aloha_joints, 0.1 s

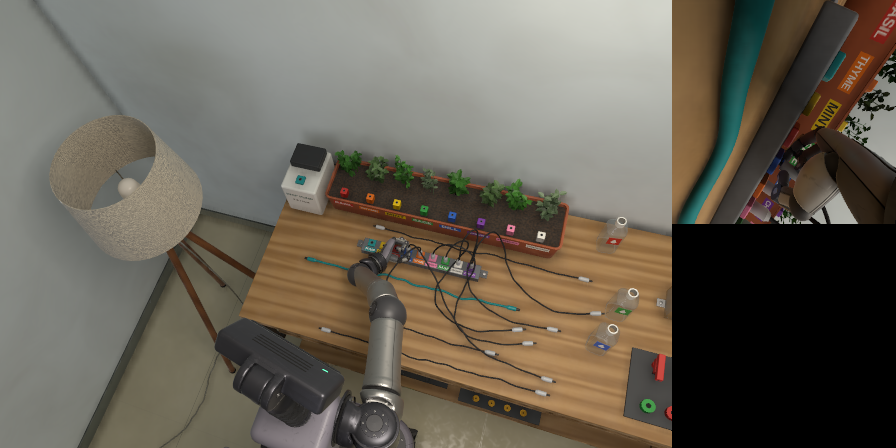R joints 81 -9 33 53 40 71 -118, 631 -65 838, 32 -86 -41, 94 34 3, 3, tips 9 30 88, 15 52 92, 6 38 53, -8 37 47. Torso joints 821. Base. Camera -33 -305 2460, 38 27 -89, 33 -93 -15
[1.411, -0.159, 0.571, 0.920, 0.693, 1.242, -2.059, 0.04, 0.009, 0.030, 0.088, 0.015, 0.052, 0.092, 0.006, 0.038, 0.053, -0.008, 0.037, 0.047, 0.821, 0.000, 0.000, 0.000]

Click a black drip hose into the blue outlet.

[1.469, -0.139, 0.588, 0.987, 0.716, 1.247, -2.075, 0.09, 0.009, 0.025, 0.089, 0.015, 0.054, 0.091, 0.006, 0.038, 0.053, -0.008, 0.037, 0.047, 0.821, 0.000, 0.000, 0.000]
